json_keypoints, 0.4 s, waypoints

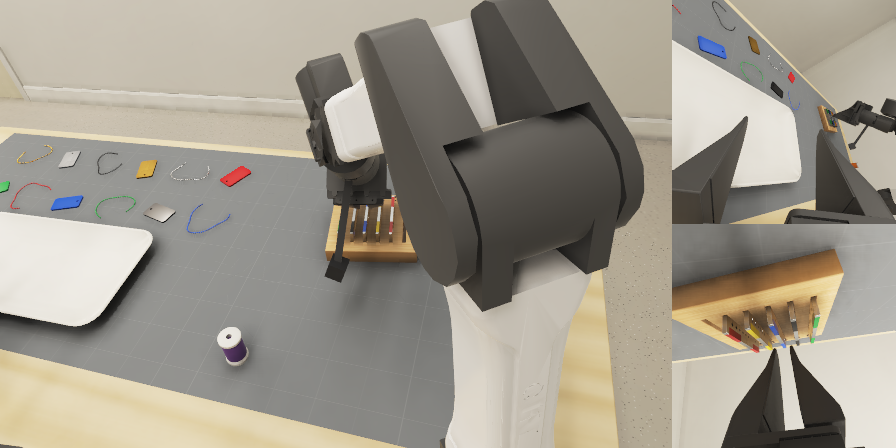R 449 -139 57, 69 2 -73, -3 100 0, 14. L 301 375 120, 76 -58 -30, -28 -71 65, 75. Camera -74 -237 527, 70 19 -69, 16 -98 -11
{"right": {"points": [366.7, -141.9, 143.9, 449.6, -156.1, 56.7, 448.6, -122.2, 56.8]}, "left": {"points": [209.3, 443.8, 156.2, 287.5, 341.3, 151.3, 313.9, 408.4, 89.5]}}

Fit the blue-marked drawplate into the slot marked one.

{"right": {"points": [365.8, -142.4, 124.7, 448.8, -156.7, 37.5, 447.8, -122.7, 37.6]}, "left": {"points": [209.3, 443.8, 156.2, 287.5, 341.2, 151.3, 314.0, 408.3, 89.5]}}
